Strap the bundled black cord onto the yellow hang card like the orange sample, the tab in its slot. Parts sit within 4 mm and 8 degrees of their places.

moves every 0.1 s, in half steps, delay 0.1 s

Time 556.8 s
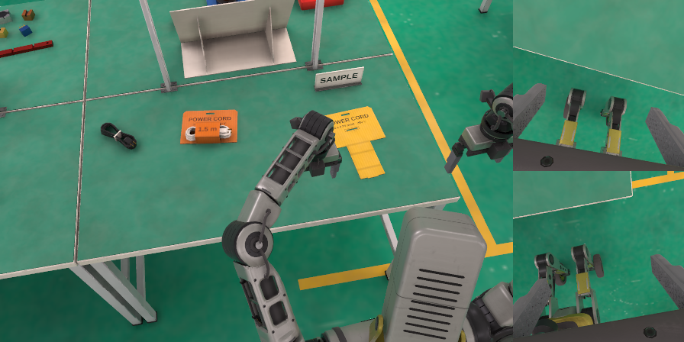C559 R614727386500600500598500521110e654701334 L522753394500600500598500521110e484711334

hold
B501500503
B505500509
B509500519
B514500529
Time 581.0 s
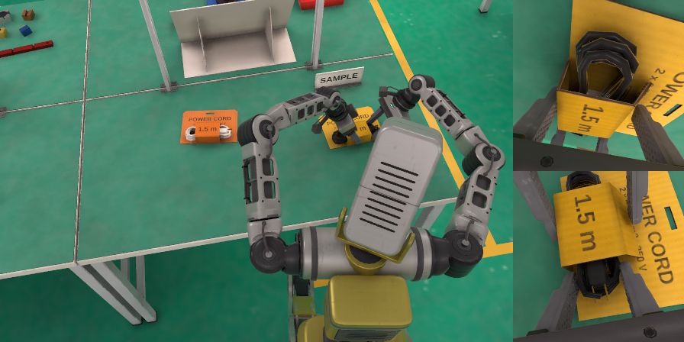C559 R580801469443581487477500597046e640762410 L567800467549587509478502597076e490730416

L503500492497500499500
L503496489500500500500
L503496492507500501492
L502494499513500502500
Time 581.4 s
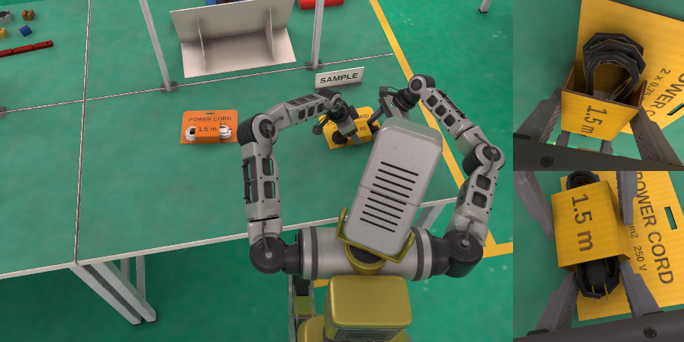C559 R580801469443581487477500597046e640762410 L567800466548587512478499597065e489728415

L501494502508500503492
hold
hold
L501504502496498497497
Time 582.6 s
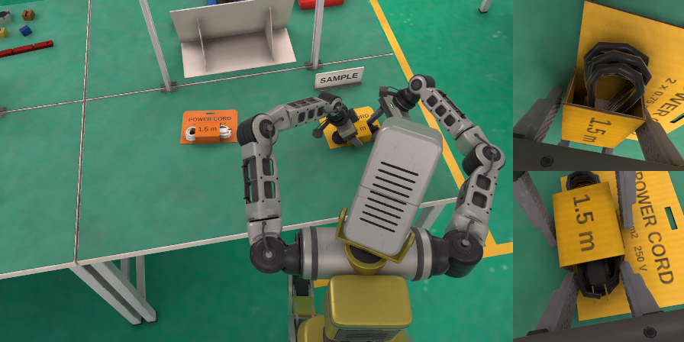C559 R580801469443581487477500597046e640762410 L567802466549587511477500597076e489729415

L497436499e498464483
L484424490
L469422480
L456424471
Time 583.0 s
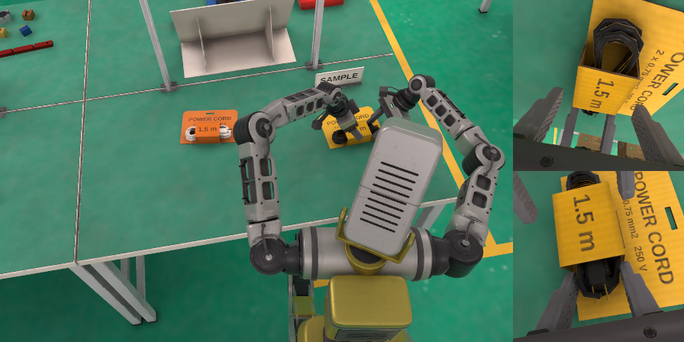C559 R580801469443581487477500597046e640762410 L564786463549587512477500597076e485720410

L455432470
L470460482
L490488494
hold
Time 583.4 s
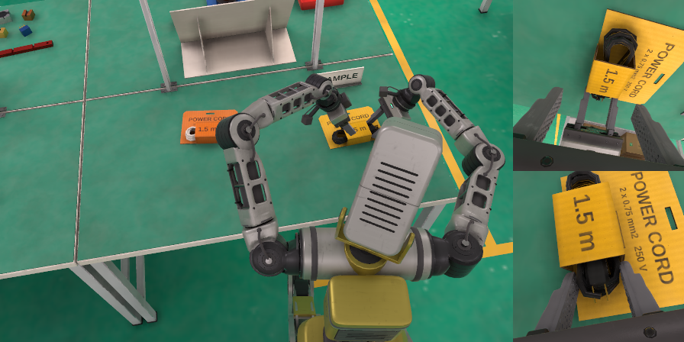C559 R580801469443581487477500597046e640762410 L557777459549587512477500597076e478715405

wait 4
L499502503
hold
hold
hold
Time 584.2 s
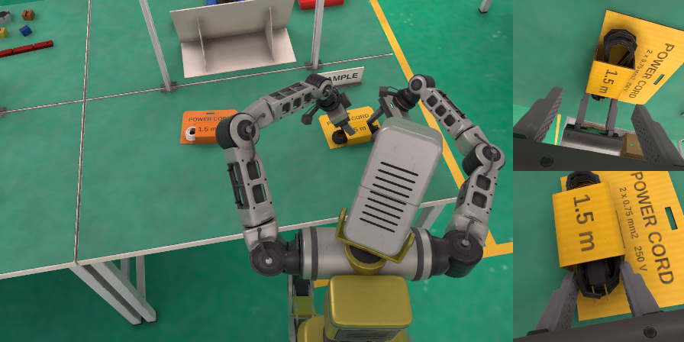C559 R580801469443581487477500597046e640762410 L557777459549587511477500597076e478715405

R499506498499500498533
R504498498499500498540
R517476502499500498540
R534450509501500497517e504468500
R547438512502500495500e502456499
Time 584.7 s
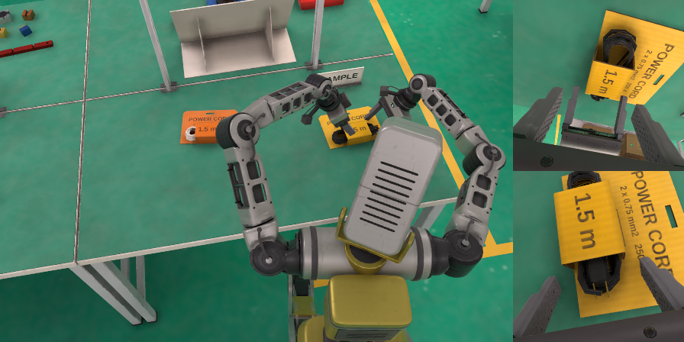C559 R582798469444582487477500597095e641758410 L557777459549587511477500597076e478715405

R556436511503500489505
R561434513503500485500
R558436515503500485500
R533462507502500490500
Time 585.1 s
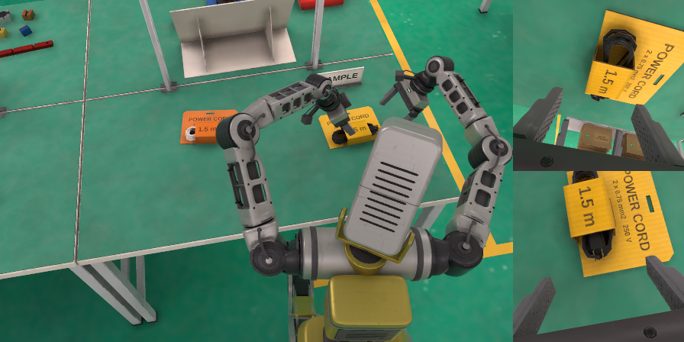C559 R595783472451587489478500597100e639749410 L557777459549587511477500597076e478715405

R510488502
R501500502
hold
hold
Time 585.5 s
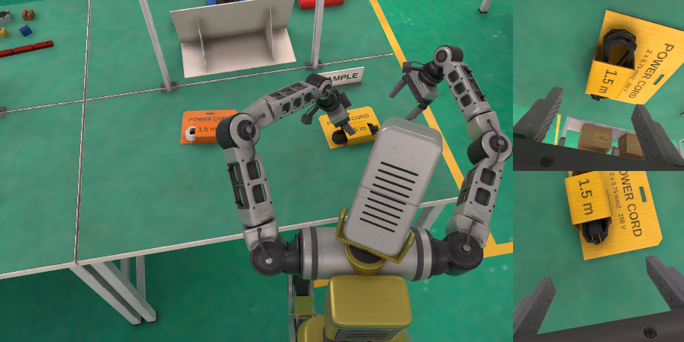C559 R598780473454588489478500597100e639748410 L557777459549587511477500597076e478715405

hold
hold
hold
hold
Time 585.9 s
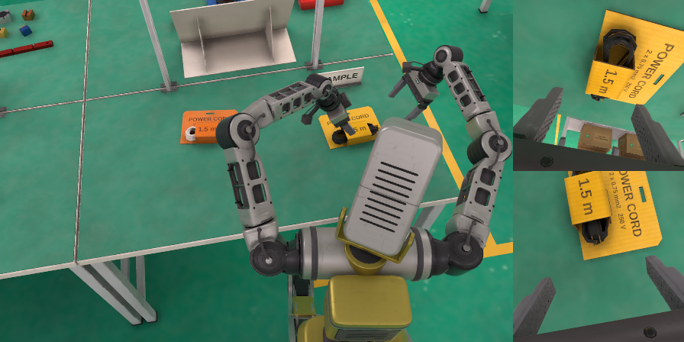C559 R598780473454588489477500597100e639748410 L557777459549587511477500597076e478715405

hold
hold
hold
hold
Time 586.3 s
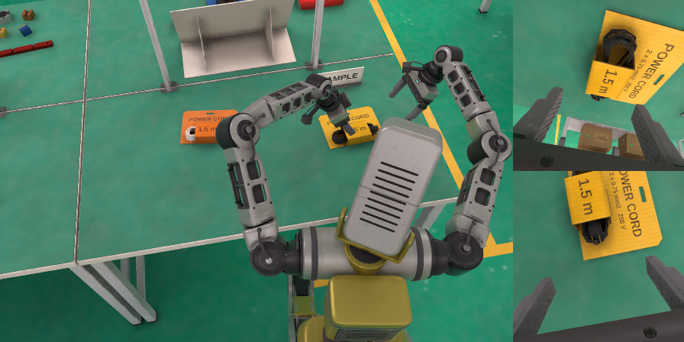C559 R598780473454588489477500597100e639748410 L557777459549587511477500597076e478715405

done
